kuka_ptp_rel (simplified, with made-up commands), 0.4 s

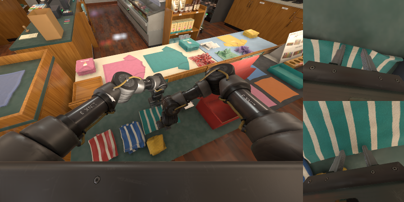R joints 79 8 -124 109 -57 -31 -12, 395 -84 815, 15 5 -99, 34 -94 0, 48. L joints 76 -18 -123 39 -61 12 -6, 556 -35 814, 0 0 -100, 34 -94 0, 44. Torso joints 820. Base. Head 0 54. Camera 122 0 1505, 58 0 -81, 0 -100 0

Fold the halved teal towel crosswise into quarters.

R: PTP_REL {A1 0.00, A2 -0.12, A3 -0.03, A4 -0.11, A5 -0.11, A6 -0.16, A7 0.09}
R: GRIP(41.7)
L: PTP_REL {A1 -0.02, A2 0.04, A3 0.00, A4 0.04, A5 0.04, A6 -0.05, A7 -0.01}
L: GRIP(37.6)
